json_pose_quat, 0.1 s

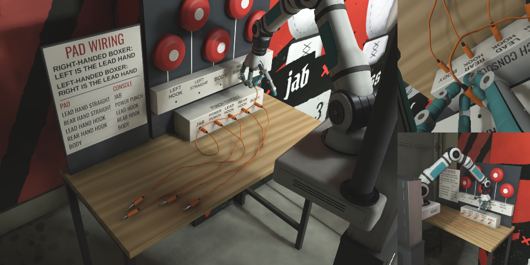R 604 -295 185, 13 -3 -99, 99 -9 13, 95, tips 0 -119 127, 12 -4 147, 13 19 148, -13 21 148, -11 -4 147. Base. Camera -245 955 942, 56 -61 -56, -73 -68 1
{"arm": {"position": [0.604, -0.295, 0.185], "rotation": [0.053, 0.736, 0.674, 0.038], "gripper": 0.095, "thumb": [0.000, -0.119, 0.127], "index": [0.012, -0.004, 0.147], "middle": [0.013, 0.019, 0.148], "ring": [-0.013, 0.021, 0.148], "little": [-0.011, -0.004, 0.147]}, "base": [0.000, 0.000, 0.000]}

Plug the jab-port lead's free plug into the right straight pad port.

{"arm": {"position": [0.610, -0.303, 0.183], "rotation": [0.019, 0.746, 0.665, 0.020], "gripper": 0.080, "middle": [-0.001, 0.017, 0.144], "ring": [0.001, 0.017, 0.143], "little": [-0.012, -0.004, 0.147]}}
